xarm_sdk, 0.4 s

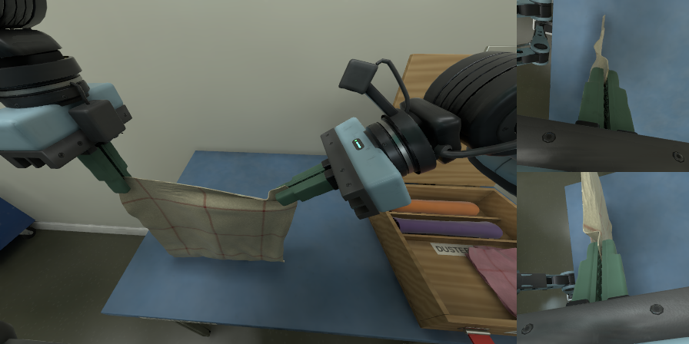R 371 -18 262, 0 77 -64, 100 0 0, 2. L 367 223 268, -1 -5 -100, 100 1 -1, 2. Base. Head 5 42. Camera 207 7 449, 74 6 -67, 9 -100 0
right.set_servo_cartesian([371.3, -18.4, 262.0, -179.9, -50.2, 90.1])
right.set_gripper_position(15)
left.set_servo_cartesian([367.4, 222.9, 268.4, -179.6, 2.8, 90.5])
left.set_gripper_position(15)
base.move(0.0, 0.0, 0.0)
head.move(4.9, 41.9)

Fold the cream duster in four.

right.set_servo_cartesian([367.4, -18.7, 258.0, -179.8, -50.1, 90.1])
right.set_gripper_position(0)
left.set_servo_cartesian([363.5, 222.3, 265.2, -179.6, 2.8, 90.5])
left.set_gripper_position(0)
head.move(4.8, 41.9)
